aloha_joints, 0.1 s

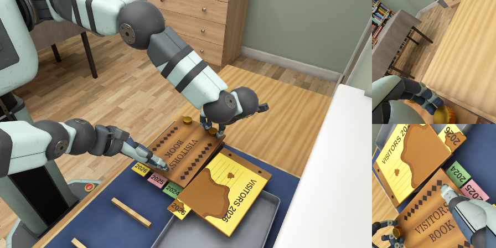R joints 93 7 57 107 7 31 82, 432 180 145, 21 98 -3, 33 -10 -94, 25, tips 46 87 62, 22 121 81, 4 129 86, -14 119 85. L joints 94 1 -1 46 62 -75 98, 492 338 69, -1 0 -100, 92 -39 -1, 32, tips 13 -17 105, 20 -62 106, 5 -62 105, -8 -34 56. Torso joints 731. Base. Camera 717 -154 595, -40 61 -68, 84 55 1
[1.635, 0.014, -0.025, 0.795, 1.083, -1.311, 1.715, 0.40, 0.013, -0.017, 0.105, 0.020, -0.062, 0.106, 0.005, -0.062, 0.105, -0.008, -0.034, 0.056, 1.628, 0.119, 0.998, 1.859, 0.120, 0.534, 1.428, 0.31, 0.046, 0.087, 0.062, 0.022, 0.121, 0.081, 0.004, 0.129, 0.086, -0.014, 0.119, 0.085, 0.731, 0.000, 0.000, 0.000]

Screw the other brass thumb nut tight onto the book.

[1.634, 0.014, -0.028, 0.793, 1.079, -1.313, 1.714, 0.35, 0.013, -0.019, 0.105, 0.020, -0.058, 0.106, 0.005, -0.059, 0.105, -0.008, -0.034, 0.056, 1.621, 0.118, 0.994, 1.854, 0.117, 0.527, 1.425, 0.35, 0.047, 0.087, 0.062, 0.022, 0.122, 0.080, 0.001, 0.134, 0.079, -0.014, 0.121, 0.082, 0.731, 0.000, 0.000, 0.000]
